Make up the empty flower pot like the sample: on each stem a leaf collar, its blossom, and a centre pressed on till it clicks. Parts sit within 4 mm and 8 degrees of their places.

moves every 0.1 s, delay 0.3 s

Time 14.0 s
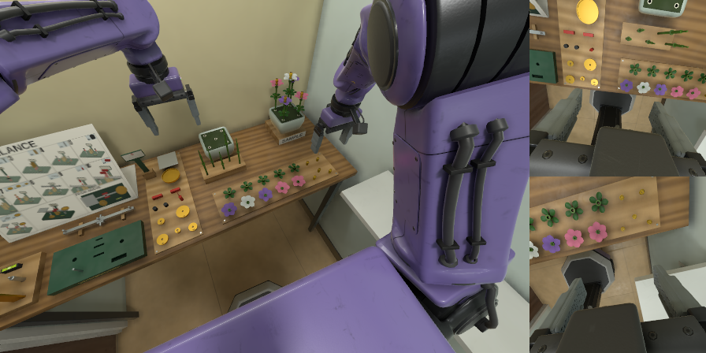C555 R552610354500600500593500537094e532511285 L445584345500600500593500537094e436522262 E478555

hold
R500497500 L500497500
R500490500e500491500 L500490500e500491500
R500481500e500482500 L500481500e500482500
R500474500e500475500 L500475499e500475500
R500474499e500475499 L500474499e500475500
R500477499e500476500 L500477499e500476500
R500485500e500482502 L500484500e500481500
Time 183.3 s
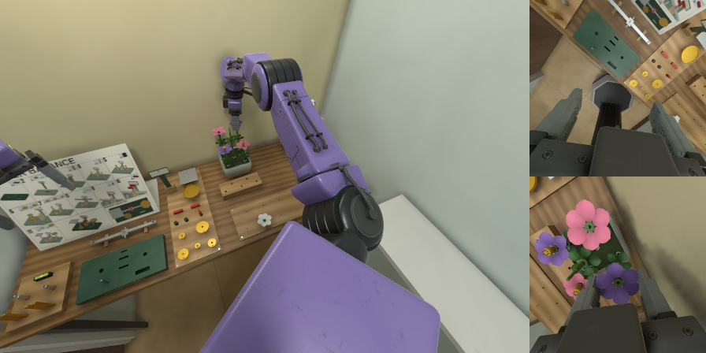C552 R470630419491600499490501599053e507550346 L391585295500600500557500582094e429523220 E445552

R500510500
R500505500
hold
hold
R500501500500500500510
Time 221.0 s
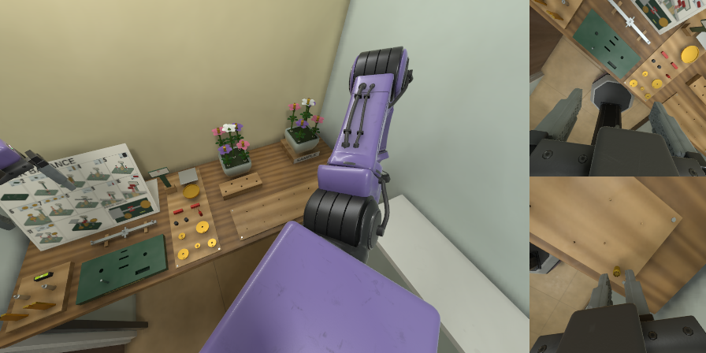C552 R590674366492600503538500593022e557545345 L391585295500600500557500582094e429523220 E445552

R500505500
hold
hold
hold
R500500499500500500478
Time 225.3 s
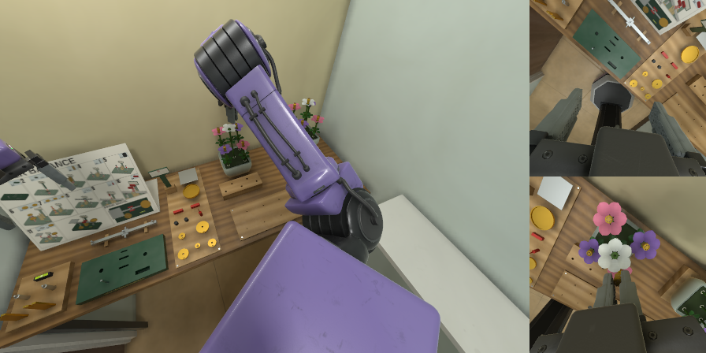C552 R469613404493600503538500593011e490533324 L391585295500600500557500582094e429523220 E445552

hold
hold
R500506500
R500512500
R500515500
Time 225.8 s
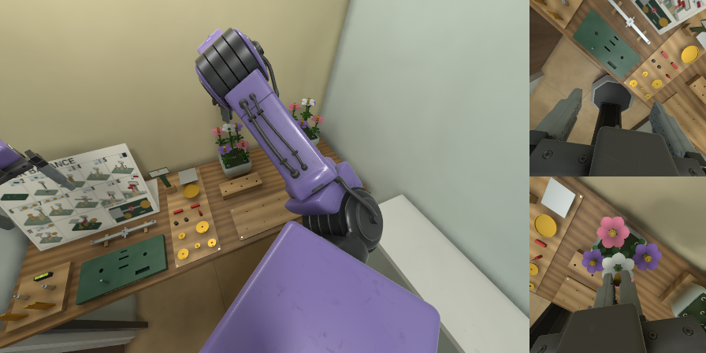C552 R465614405492600503538500593011e489535325 L391585295500600500557500582094e429523220 E445552

R500512500
R500508499
R500505499
R500504499
R500504500
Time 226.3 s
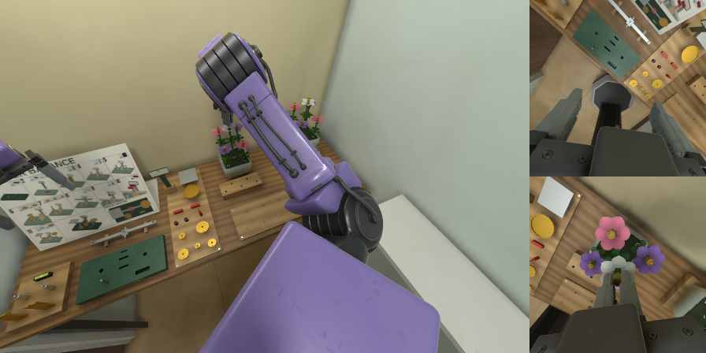C552 R465619405492600503538500593011e489537326 L391585295500600500557500582094e429523220 E445552

hold
hold
hold
hold
R500501499
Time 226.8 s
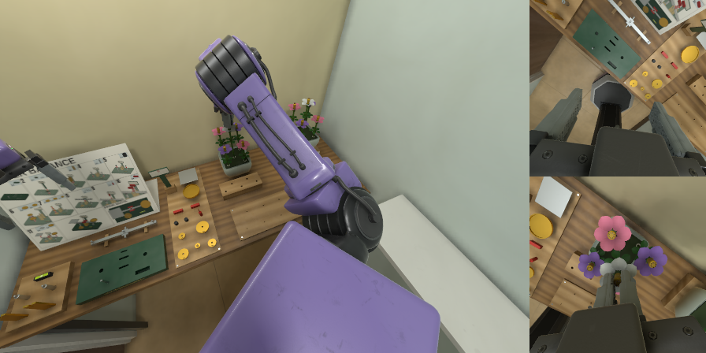C552 R465621405492600503538500593011e488538327 L391585295500600500557500582094e429523220 E445552

R500502500
R500506500
R500508500
R500509500
R500511500
hold
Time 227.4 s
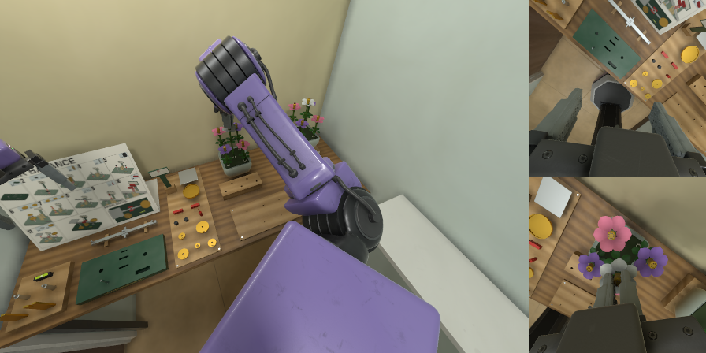C552 R465621405492600504538500593011e488538327 L391585295500600500557500582094e429523220 E445552

hold
R501505501
R501501501
R501500501
hold
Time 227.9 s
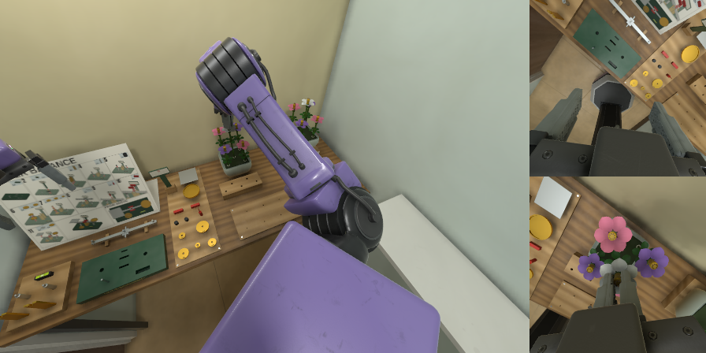C552 R465622406491600504538499593011e488538328 L391585295500600500557500582094e429523221 E445552

hold
R500500499
hold
hold
R500500500500500500509
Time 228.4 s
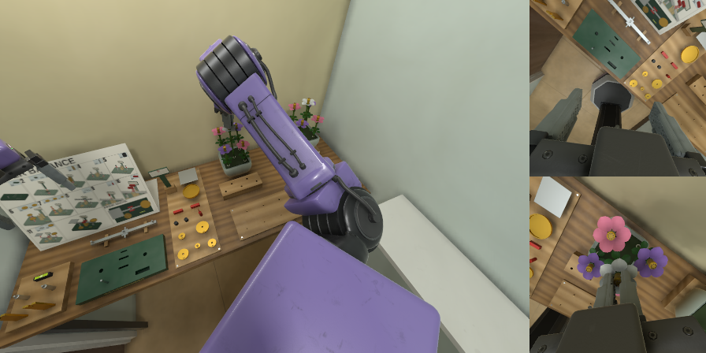C552 R465622405492600503538500593011e489538327 L391585295500600500557500582094e429523220 E445552

R500500500500500500510
R500500500500500500507
R500498500
R500491500
R501482499e500493495
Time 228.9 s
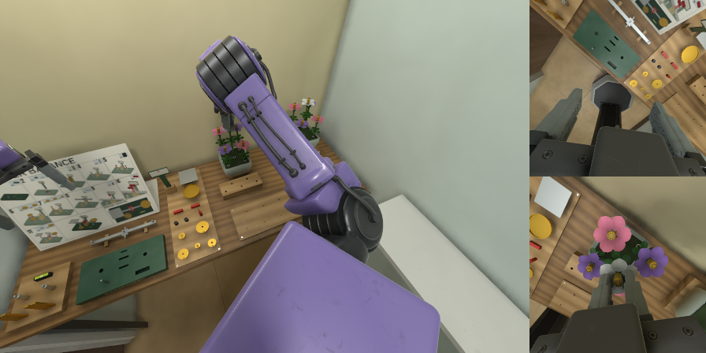C552 R465622405492600503538500593021e489538327 L391585295500600500557500582094e429523220 E445552

R507470493500503500500e501483487
R514461484500507500540e503474478
R522456475500513500540
R528457468500517500540
R533460464499519500540
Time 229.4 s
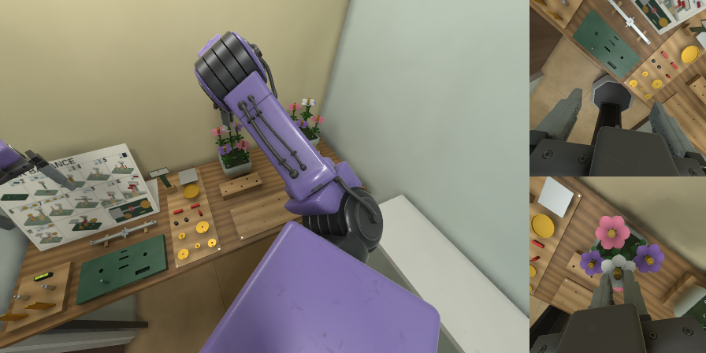C552 R465618405492600503538500592018e489535325 L391585295500600500557500582094e429523220 E445552

R535465462499520499534e506471457
R536471461499519499500e505477456
R535479463499516499500e505482459
R527492470499510500500e504489471
R518502480499505500500
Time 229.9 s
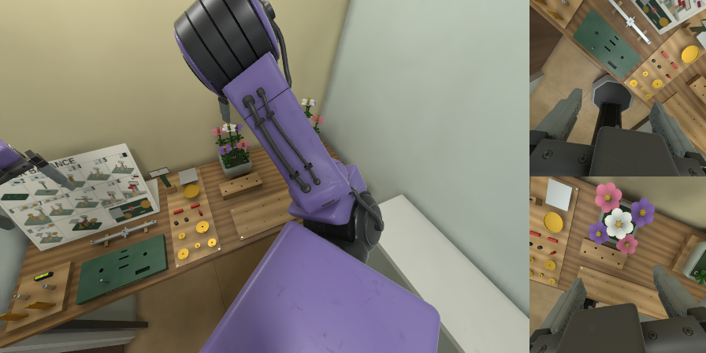C552 R479597391493600506561500579094e492519307 L391585295500600500557500582094e429523220 E445552

R509506491
R503504498499501499500
hold
hold
hold
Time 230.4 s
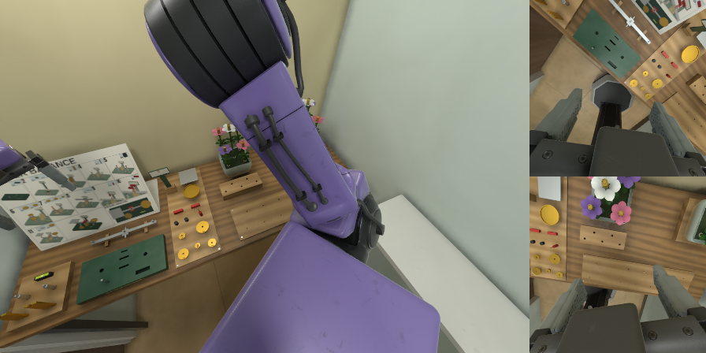C552 R490593379493600507573500568094e493514295 L391585295500600500557500582094e429523221 E445552

hold
hold
hold
hold
hold
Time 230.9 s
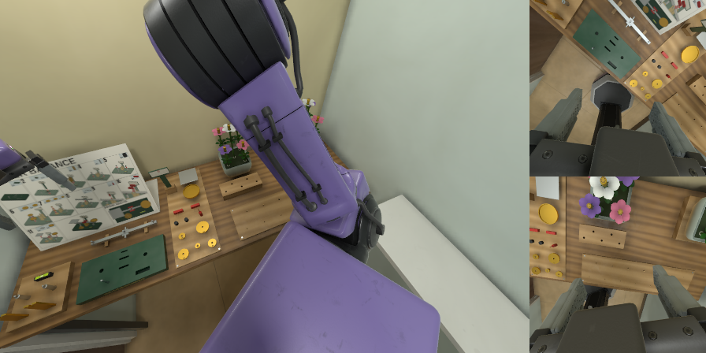C552 R490593378494600506573500568094e493514295 L391585295500600500557500582094e429523220 E445552

hold
hold
hold
hold
hold
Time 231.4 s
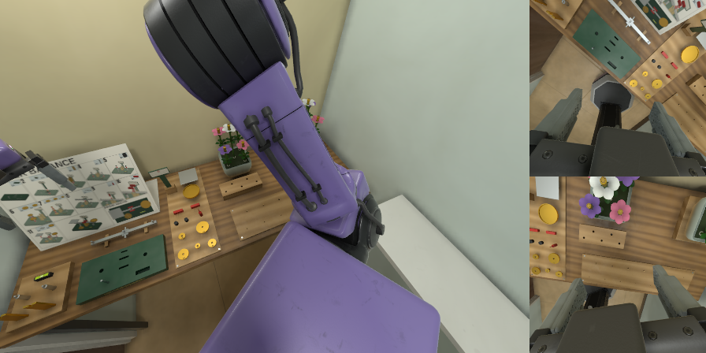C552 R490593378494600506573500568094e493514295 L391585295500600500557500582094e429523220 E445552

hold
hold
hold
hold
hold
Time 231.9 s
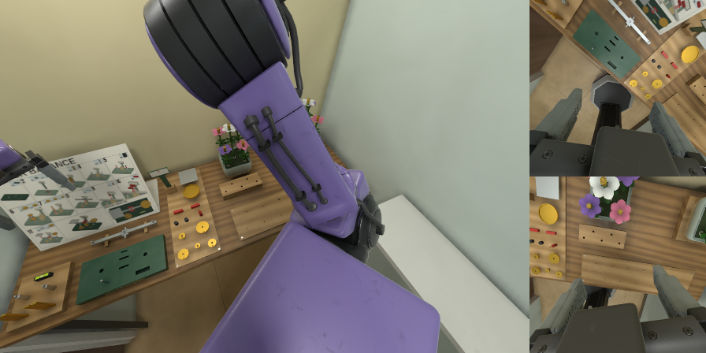C552 R490593378494600506573500568094e493514295 L391585295500600500557500582094e429523220 E445552

done
